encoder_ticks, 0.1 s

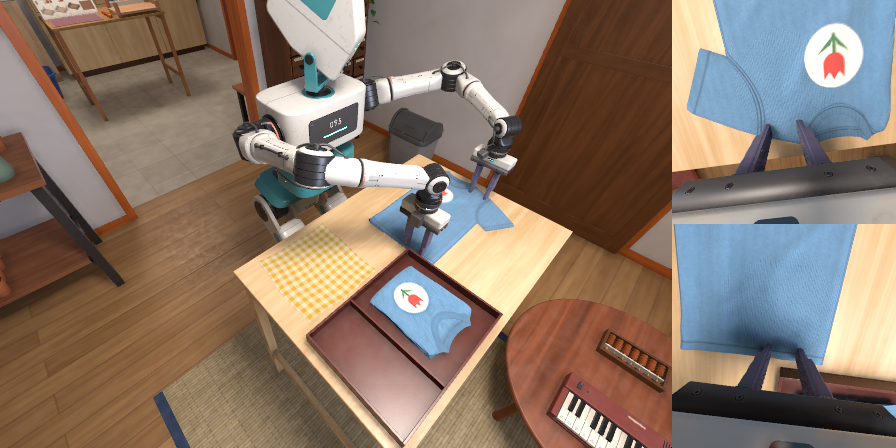R joints 105 5 -112 69 -68 77 -32, 520 -9 775, 0 0 -100, 100 1 0, 45. L joints 110 53 -118 82 -77 80 -65, 519 373 775, 0 0 -100, -100 -1 0, 45. Torso joints 194. Base. Camera 806 -603 1504, -51 47 -72, 67 74 1
3247,2106,773,2839,1274,2923,1686,45,3302,2654,707,2983,1176,2963,1313,45,194,0,0,2048

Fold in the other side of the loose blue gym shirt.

3243,2105,771,2836,1273,2920,1685,45,3297,2654,707,2981,1175,2958,1313,45,193,0,0,2048
